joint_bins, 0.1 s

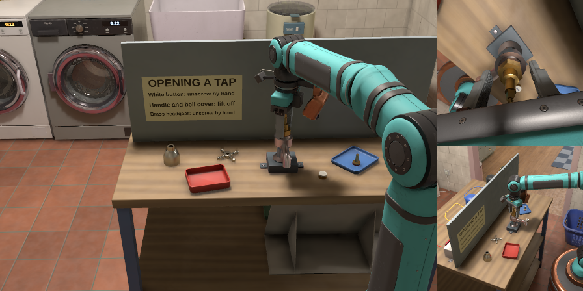R joints 8 -5 103 0 82 132, 596 -75 979, 0 0 -100, 64 -77 0, 58. Camera -412 582 1646, 78 -35 -52, -42 -91 -2

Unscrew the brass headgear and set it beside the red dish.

128 128 128 128 128 128 135
